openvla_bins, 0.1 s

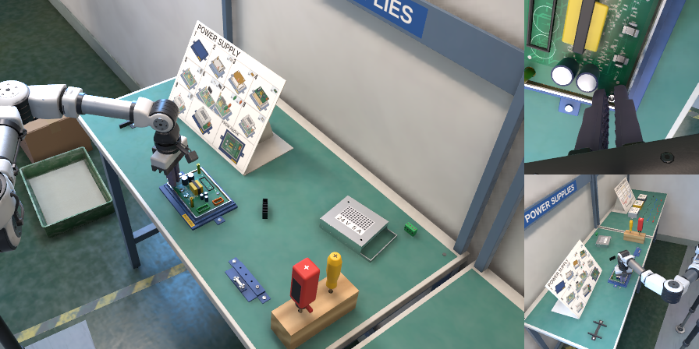R -243 15 1499, 0 72 70, -42 63 -65, 8. Base. Camera 1094, 0 -72 -70

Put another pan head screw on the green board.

128 129 127 128 128 128 0 128 128 128
